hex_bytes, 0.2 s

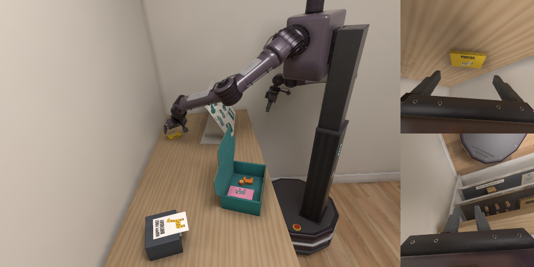R 391 616 1308, -25 97 7, -27 0 -96, 30. L -231 604 1136, -33 77 55, -86 0 -51, 110. Base. Camera 1494, -6 50 86, 99 11 0

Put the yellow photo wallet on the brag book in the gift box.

81980186C800800800BB3848804856800800800000800800800
